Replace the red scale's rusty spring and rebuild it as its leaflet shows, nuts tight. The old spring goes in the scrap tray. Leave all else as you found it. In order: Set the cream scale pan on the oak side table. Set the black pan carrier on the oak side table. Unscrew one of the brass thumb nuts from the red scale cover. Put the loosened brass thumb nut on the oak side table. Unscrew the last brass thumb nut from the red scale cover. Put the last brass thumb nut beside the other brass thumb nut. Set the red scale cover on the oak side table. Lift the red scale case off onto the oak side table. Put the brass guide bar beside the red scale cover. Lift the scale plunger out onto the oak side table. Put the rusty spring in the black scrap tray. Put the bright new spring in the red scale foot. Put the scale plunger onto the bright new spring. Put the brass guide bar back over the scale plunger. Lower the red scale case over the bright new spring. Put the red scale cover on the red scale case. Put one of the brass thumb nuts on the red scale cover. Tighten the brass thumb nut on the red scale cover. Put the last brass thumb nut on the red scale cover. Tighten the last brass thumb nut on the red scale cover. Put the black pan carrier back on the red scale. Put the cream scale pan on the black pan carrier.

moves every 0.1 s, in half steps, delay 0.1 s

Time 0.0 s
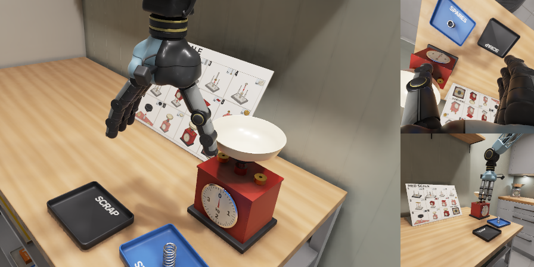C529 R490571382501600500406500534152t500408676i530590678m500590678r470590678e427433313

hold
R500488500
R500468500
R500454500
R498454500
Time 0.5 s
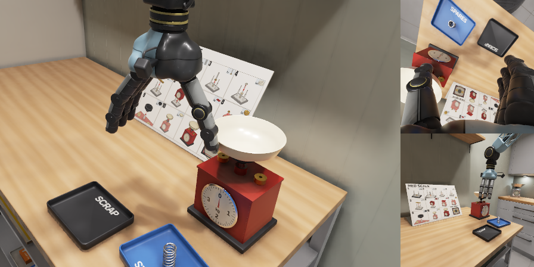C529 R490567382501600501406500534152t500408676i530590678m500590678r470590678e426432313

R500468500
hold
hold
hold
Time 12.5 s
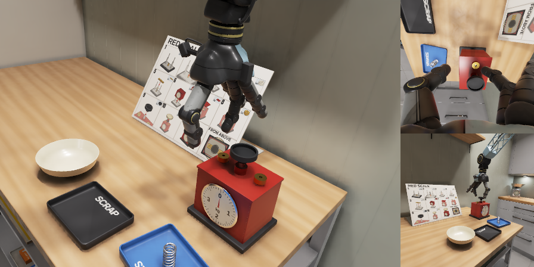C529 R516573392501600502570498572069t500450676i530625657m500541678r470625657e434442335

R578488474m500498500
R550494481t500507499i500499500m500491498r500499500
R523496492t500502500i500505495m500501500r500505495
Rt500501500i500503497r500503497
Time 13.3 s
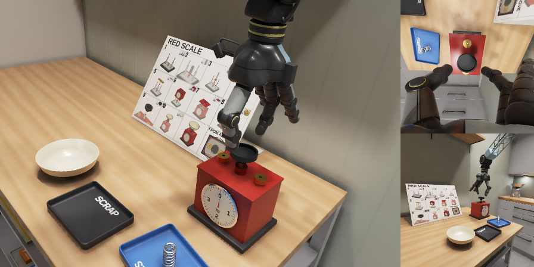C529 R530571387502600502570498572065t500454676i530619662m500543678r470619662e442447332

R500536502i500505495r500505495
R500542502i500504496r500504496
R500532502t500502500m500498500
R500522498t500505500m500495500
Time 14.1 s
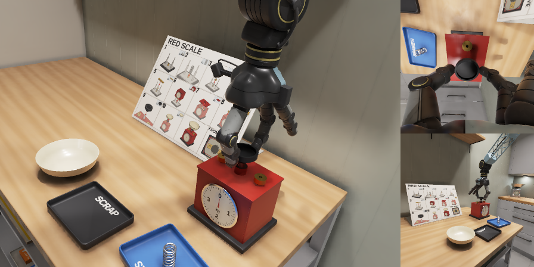C529 R530580387502600502570498572052t500461676i530625657m500537678r470625657e445450334

Rt500507498i500493506m500486496r500493506
Rt500510498i500493506m500485496r500493506
Rt500511498i500492506m500485497r500492506
R500498500i500492506r500492506
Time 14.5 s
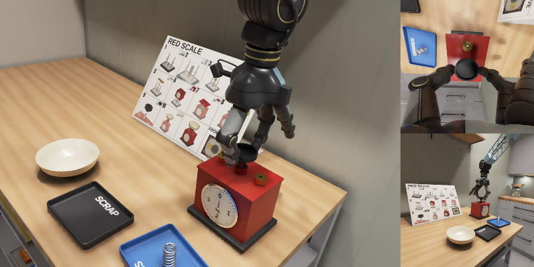C529 R530580387502600502569498572051t500461676i530618662m500535677r470618662e445450334

R500488500i500492506r500492506
R500478500i500492505r500492505
R500466500i500492505r500492505
R500464500i500492505r500492505
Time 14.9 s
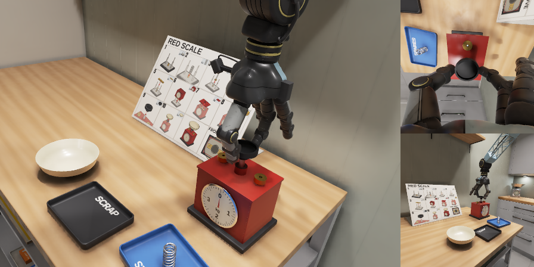C529 R530576387502600502569498572051t500461676i530607670m500535678r470607670e444449334

R500474500i500492505r500492505
hold
hold
hold
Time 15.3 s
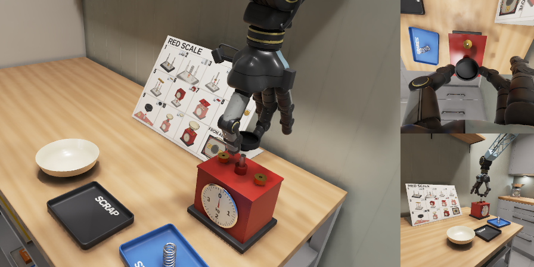C529 R530573387502600502569498572051t500461676i530600674m500535678r470600674e443448333

R511498511500510500500
R523496524500522500500
R534498537500530500500
R539500542500534500500
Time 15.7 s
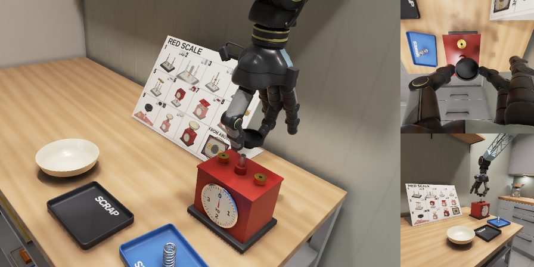C529 R533573390502600502576498565051t500461676i530600675m500535678r470600675e444449335

R538506540500534500500
R534514539500530500500
R536528537500532498500
R538538540500536498500
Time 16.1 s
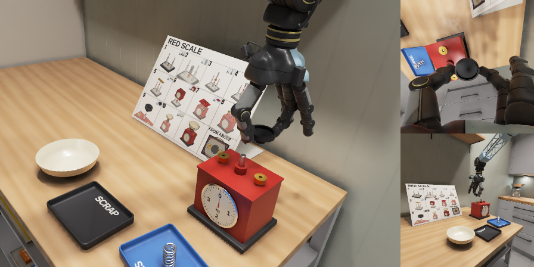C529 R541574398502600501589498546051t500461676i530600675m500535678r470600675e448457343

R541548542500536498500
R541552542500536500500
R536562535500532500500
R531574531502528498500
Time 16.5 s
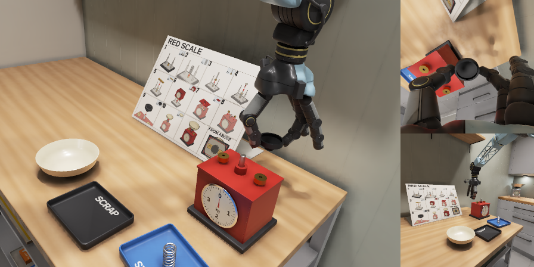C529 R549584407501600500598499521051t500461676i530600675m500535678r470600675e455469352

R527588527502522498500
R523596526502520498500
R516604518500516498500
R511600511500510498500
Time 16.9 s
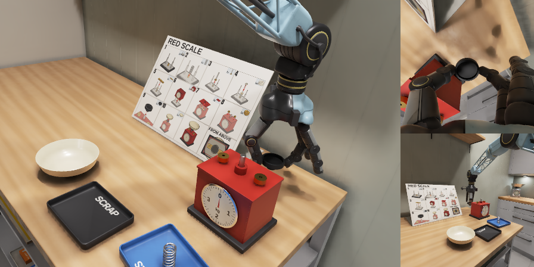C529 R554603413501600500600499505051t500461676i530600675m500535678r470600675e461484359

R504578504
R502554500502502498500
R500532500
R500522500
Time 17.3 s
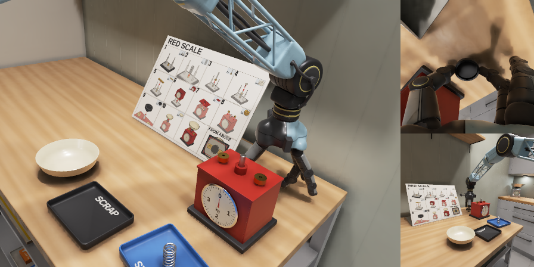C529 R555618414502600500600498501051t500461676i530600675m500535678r470600675e465496362

R500512500
hold
hold
R500500500t500505499m500492499
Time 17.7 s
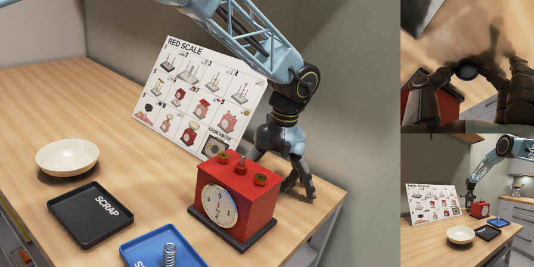C529 R555620414503600500600497501051t500461676i530600675m500535678r470600675e465496363

R500500500500498500500t500499500m500499500
Rm500501500
Rt500499500
Rt500499500m500501500
Rt500499500m500501500
Rt500495500i500502499m500505500r500502499
R500484500t500493500i500513492m500507500r500513492
R500456500t500495500i500514491m500505500r500514491
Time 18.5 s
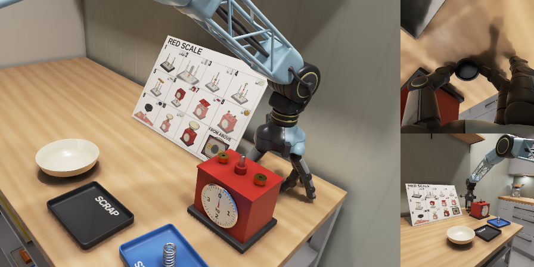C529 R555620414502600500600498502056t500459676i530600675m500538678r470600675e465496362

R496422498t500505500i500522484m500495500r500522484
R487402493t500510500i500516487m500489500r500516487
R479392488t500512500i500511491m500488500r500511491
R472390485t500512500m500489500
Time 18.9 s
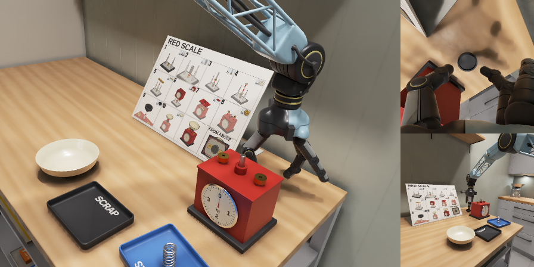C529 R554604413503600501600497502052t500460676i530622659m500536678r470622659e460483360

R468402483t500503499i500501499m500496499r500501499
R464424484498498504500t500501500m500499500
R454446479t500502500m500498500
R436460468t500502500m500498500
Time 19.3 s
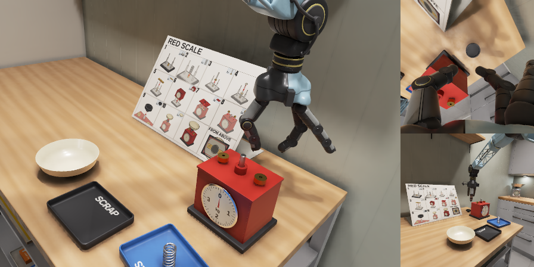C529 R548587409503600501600497502039t500467676i530624657m500529678r470624657e454472356

R419470458498498502500t500505499i500497503m500492498r500497503
R411482453t500502500i500501499m500499500r500501499e448426461
R415492454498498504500i500501500m500498500r500501500e454438463
R425496457500498504500t500505499i500498502m500494499r500498502
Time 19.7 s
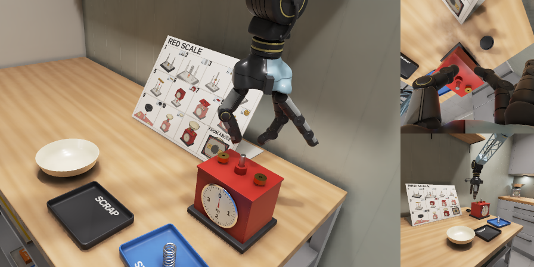C529 R533580402502600500600498503032t500470675i530623658m500525677r470623658e444457350

R447498471t500499500i500501499m500501500r500501499
R472500485498498502500t500501501m500503501
Rt500499501m500505501
Ri500503497r500503497
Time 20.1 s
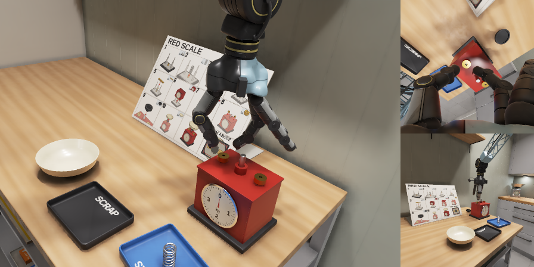C529 R522580395501600501600499505030t500471675i530622659m500524677r470622659e437449345

hold
R500510502
R500530502i500504496
R500542502t500504500i500503497m500497500r500503497
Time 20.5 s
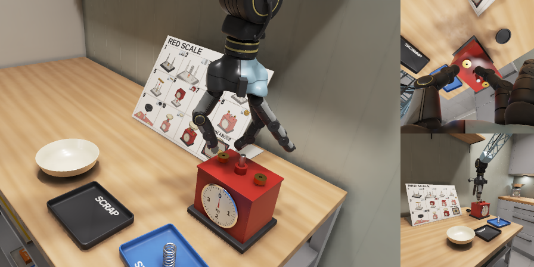C529 R522581395500600500600500505033t500471676i530622659m500527678r470622659e437450346

R500538500t500505500m500494500
R500522500t500505500m500491500
R500510500t500505500i500503497m500495500r500503497
Rt500501500m500495500
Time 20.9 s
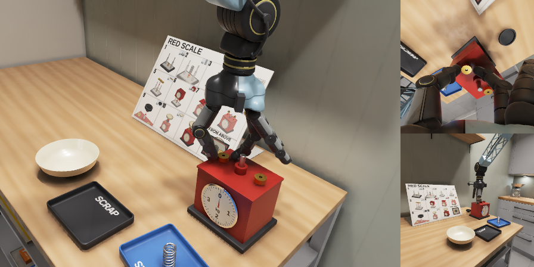C529 R522588396500600500600500505025t500474676i530621660m500522678r470622660e440453348

Rt500504499i500503497m500496499r500503497
Rt500511496i500500499m500485494r500500499
Rt500518493i500497503m500476489r500497503
Rt500520492i500494505m500473487r500494505
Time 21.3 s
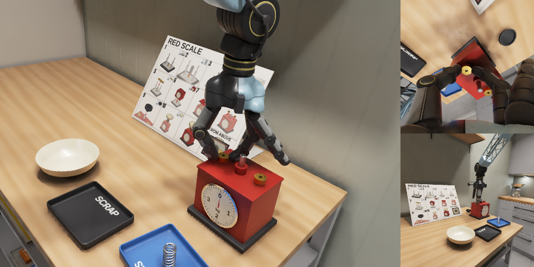C529 R522588396500600500600500505020t500476676i530619662m500519678r470619662e440453348

Ri500494505m500473488r500493505
Ri500493505r500493505
R500498500500480500500i500494504r500494504
R500498500500442500500i500496503r500494504
R500498500502412500500i500495503r500494504
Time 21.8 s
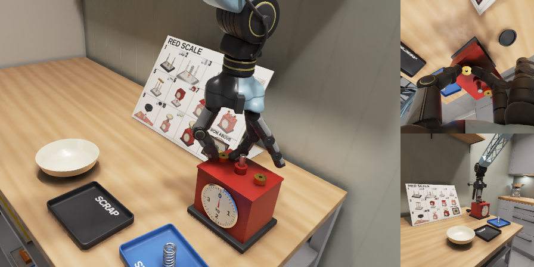C529 R522588396500600500600500510018t500477675i530610669m500518677r470611668e440453347

R500498498502400500500
R500498498500400500500i500498501r500497502
R502498498500400500500i500497502
R502498500500400502500
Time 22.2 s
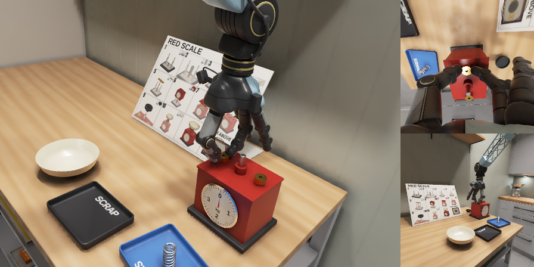C529 R521588396500600500573500569018t500477675i530606671m500518677r470605672e444452341

R502498498500400502500
R502498498500400500500
R502498500502428500500i500501499
R502498500500466500500
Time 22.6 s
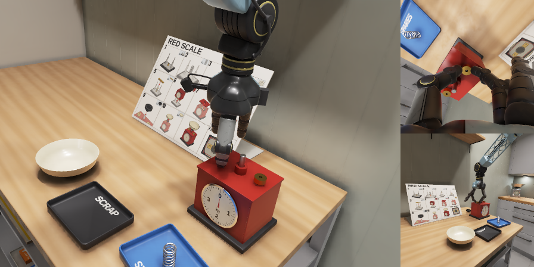C529 R521588396500600500502500600017t500477675i530603673m500518677r470604673e450453333

hold
R502498500500500500500i500498501
hold
Rt500517494i500497502m500477490
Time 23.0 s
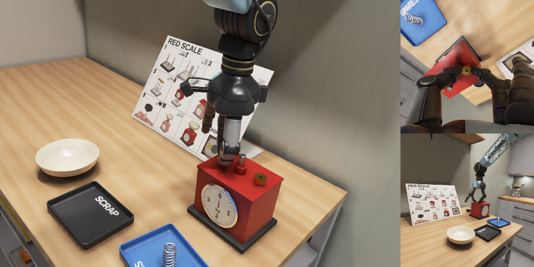C529 R521588396500600500495500600017t500477675i530604672m500518677r470604673e450453332

Rt500508497i500499500m500489496
R502498500500502500500t500499500i500502499m500499500
R502498500500504500500m500501500
Rt500499500
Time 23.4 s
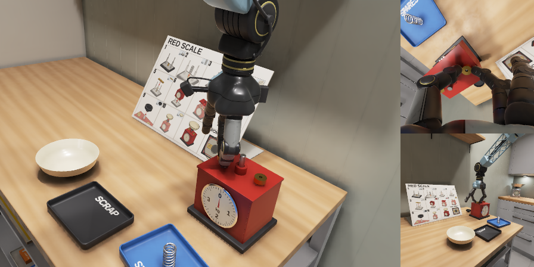C529 R521588396500600500495500600020t500476676i530603673m500519678r470604673e450453332

R502500500500530500500t500499500
R502500500500568498500t500498500m500501500
R500500500498592498500t500497500m500502500
R498498500498598500500m500502499
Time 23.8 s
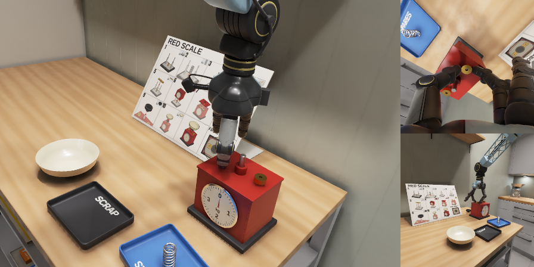C529 R522588396500600500526500596024t500474676i530604672m500521678r470604673e448453335

R500500500500600500500i500502498r500503498
R502500498500600500500t500500499i500511492m500503500r500511493e481498528
R500500500500598500500t500502500i500520485m500500501r500520484
R500500500498598500500t500504500m500497501
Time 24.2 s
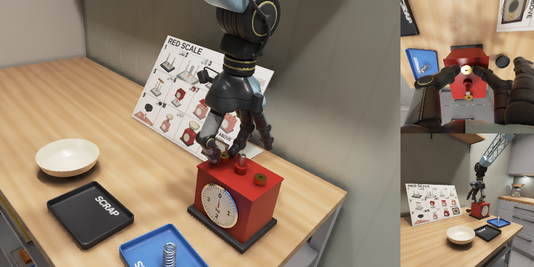C529 R522588396500600500583500556027t500472675i530610668m500523677r470610669e444453342

R498500500498594500500
R498500500500562500500t500504500r500505496
R500498498500518498500t500501500
R502500498500464500500t500505498i500498502m500491497r500498503
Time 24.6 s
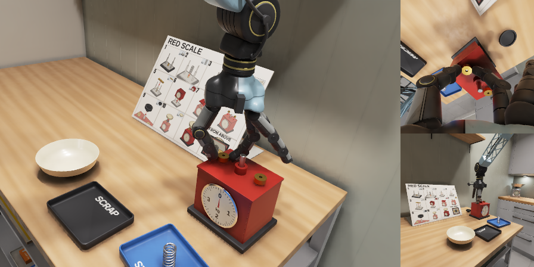C529 R522588396500600500600500505022t500475676i530624658m500521678r470625656e440453348

R500500500500424500500t500510496i500493506m500484493r500493506
R500500500500402500500t500513495m500480491r500493506
R500498500500398500500i500492506r500489508
R500498500500400500500t500513496i500492506m500481493r500493505
